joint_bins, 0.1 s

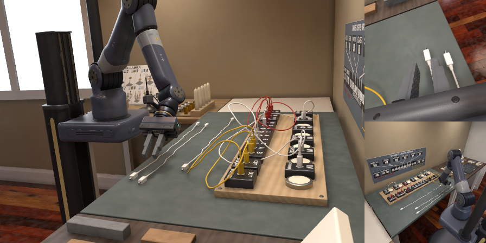R joints 27 51 103 -92 47 -34, 397 -351 885, -3 -80 -60, -100 4 1, 21. Torso joints 525. Base. Camera 815 -1194 1187, -34 91 -22, 94 33 -7

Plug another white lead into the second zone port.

130 130 129 122 128 133 48 128 128 128 128
